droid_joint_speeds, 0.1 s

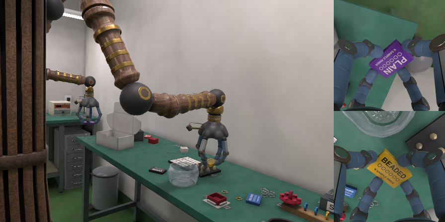R joints 75 28 -77 90 27 -95 -3, 594 -432 924, 1 0 -100, 99 12 1, 69, tips 0 -42 179, 33 0 177, 0 46 179, -33 0 177. L joints -72 -52 68 105 47 -82 -21, 423 556 944, 1 1 -100, -87 49 -1, 69, tips 0 44 179, 29 0 175, 2 -45 178, -37 -1 178. Torso joints 618. Base. Camera -260 -1122 1270, 64 76 -12, 77 -63 6

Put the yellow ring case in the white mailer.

[0.01, -0.23, -0.32, 0.33, -0.21, -0.13, 0.05, 0.72, 0.000, 0.000, 0.000, 0.000, 0.000, 0.000, 0.000, 0.000, 0.000, 0.000, 0.000, 0.000, 0.28, 0.12, 0.00, 0.27, -0.13, -0.30, -0.17, 0.72, 0.000, 0.000, 0.000, 0.000, 0.000, 0.000, 0.000, 0.000, 0.000, 0.000, 0.000, 0.000, 0.012, 0.000, 0.000, 0.00]
